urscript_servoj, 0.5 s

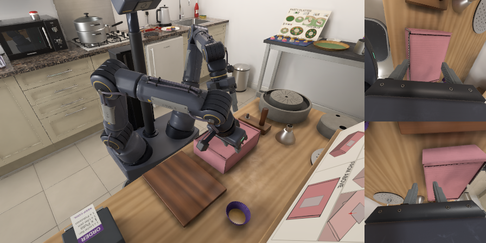R joints -33 31 -7 74 11 72 -69, 479 42 122, 0 46 -89, -100 -5 -2, 36. L joints -20 -15 12 113 -26 70 -53, 340 168 151, 42 -4 -91, 90 6 42, 80. Torso joints 355. Base. Camera 748 -382 586, -63 50 -60, 63 77 -3
servoj([-0.5779, 0.5439, -0.1283, 1.2883, 0.1855, 1.2603, -1.2073]) # right
rq_move(171) # right
servoj([-0.3530, -0.2544, 0.2026, 1.9719, -0.4544, 1.2130, -0.9224]) # left
rq_move(69) # left
set_torso([0.355])
set_base([0.000, 0.000, 0.0000])

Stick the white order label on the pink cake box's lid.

servoj([-0.4888, 0.0748, -0.1800, 1.7498, 0.0301, 1.0343, -1.4113]) # right
servoj([-0.3123, -0.3802, -0.1224, 1.8111, -0.3568, 1.2151, -1.3898]) # left
